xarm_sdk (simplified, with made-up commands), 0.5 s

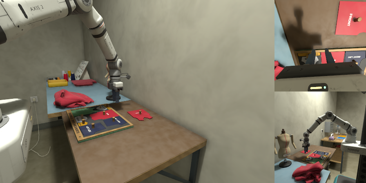R 575 369 69, 0 0 -100, 3 -100 0, 32. Base. Camera 228 -401 336, 53 81 -24, 84 -55 2
arm.set_servo_cartesian([574.8, 369.3, 69.3, -179.9, -0.3, 1.7])
arm.set_gripper_position(246)
base.move(0.0, 0.0, 0.0)

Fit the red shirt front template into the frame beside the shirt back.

arm.set_servo_cartesian([656.2, 251.5, 60.5, -180.0, -0.3, 1.7])
base.move(-0.2, 0.0, 0.0)
